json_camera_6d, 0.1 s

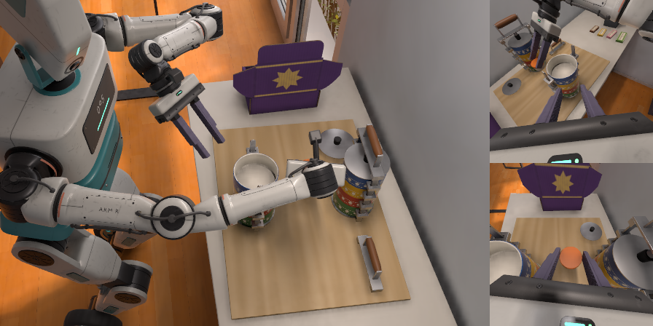R 165 7 1258, 5 -11 99, 100 8 -4, 56. L -80 -42 1200, 55 77 33, -61 64 -47, 46. Base. Camera 1176, 2 -58 -81
{"right": {"position": [0.165, 0.007, 1.258], "rotation": [0.079, -0.991, -0.109, 0.996, 0.084, -0.042], "gripper": 0.056}, "left": {"position": [-0.080, -0.042, 1.200], "rotation": [0.574, -0.054, -0.817, -0.609, 0.639, -0.470], "gripper": 0.046}, "base": [0.000, 0.000, 0.000]}

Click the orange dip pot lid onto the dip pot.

{"right": {"position": [0.149, -0.006, 1.213], "rotation": [0.075, -0.991, -0.109, 0.996, 0.079, -0.038], "gripper": 0.046}, "left": {"position": [-0.080, -0.041, 1.200], "rotation": [0.574, -0.053, -0.817, -0.609, 0.640, -0.469], "gripper": 0.046}, "base": [0.000, 0.000, 0.000]}
